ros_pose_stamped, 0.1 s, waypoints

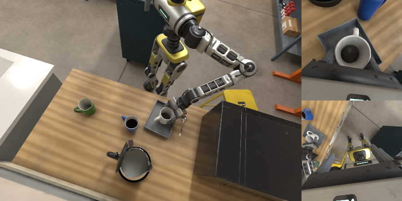R 277 34 487, 0 0 -100, 0 -100 0, 110. L 311 464 74, 57 -4 -82, -7 -100 0, 78. Camera 598 642 912, -27 -33 -90, -88 47 9
right_pose: {position: {x: 0.2772, y: 0.0343, z: 0.4874}, orientation: {x: -1.000, y: 0.000, z: 0.000, w: 0.001}}
right_gripper: {position: 0.1100}
left_pose: {position: {x: 0.3112, y: 0.4637, z: 0.0736}, orientation: {x: 0.953, y: -0.034, z: 0.301, w: 0.010}}
left_gripper: {position: 0.0775}

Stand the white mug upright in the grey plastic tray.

right_pose: {position: {x: 0.2771, y: 0.0338, z: 0.4866}, orientation: {x: -1.000, y: 0.000, z: 0.000, w: 0.001}}
left_pose: {position: {x: 0.3105, y: 0.4634, z: 0.0669}, orientation: {x: 0.953, y: -0.031, z: 0.301, w: 0.005}}
left_gripper: {position: 0.0670}
